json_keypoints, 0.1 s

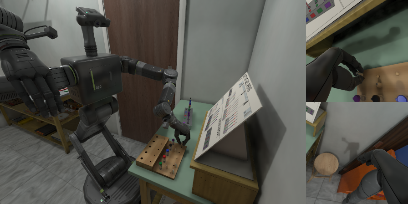R 371 -363 435, 0 0 -100, 100 0 0, 96, tips 15 -12 123, 21 106 124, 4 106 125, -13 107 122, -28 104 102. L 538 118 53, 3 2 -100, -85 -53 -3, 3, tips 15 -37 124, 24 -55 126, 7 -55 125, -10 -41 61, -21 -40 55. Base. Camera 797 -464 589, -56 72 -42, 79 61 -2
{"right": {"points": [371.5, -363.9, 555.5, 313.1, -363.5, 435.7, 429.1, -363.5, 435.2], "thumb": [14.9, -12.0, 123.1], "index": [21.1, 105.7, 124.2], "middle": [3.9, 106.3, 125.3], "ring": [-12.5, 106.7, 121.6], "little": [-28.2, 104.4, 102.2]}, "left": {"points": [535.3, 116.2, 172.9, 528.7, 112.1, 52.6, 548.2, 124.3, 53.3], "thumb": [14.7, -36.9, 124.2], "index": [24.2, -55.1, 125.7], "middle": [6.5, -54.7, 125.2], "ring": [-9.7, -40.8, 60.6], "little": [-21.2, -40.4, 54.9]}, "base": [0.0, 0.0, 0.000]}

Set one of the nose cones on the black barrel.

{"right": {"points": [371.0, -363.2, 555.7, 312.7, -362.9, 435.8, 428.7, -362.9, 435.6]}, "left": {"points": [503.5, 157.1, 193.5, 498.5, 153.2, 73.3, 513.8, 166.0, 73.9], "thumb": [15.6, -41.0, 123.1], "index": [23.4, -52.3, 125.1], "middle": [6.4, -53.2, 124.1], "ring": [-9.9, -40.6, 60.8], "little": [-20.9, -40.4, 54.7]}, "base": [-0.1, -0.1, 0.000]}
